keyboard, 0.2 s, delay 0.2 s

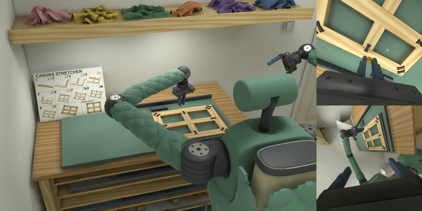R 652 807 1592, -84 50 -19, 51 86 3, 110. L 149 1061 1655, 0 100 0, -87 0 -50, 16. Base. Camera 1168, 0 55 84, 100 0 0

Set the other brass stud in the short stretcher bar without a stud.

L> d44 s12 x8
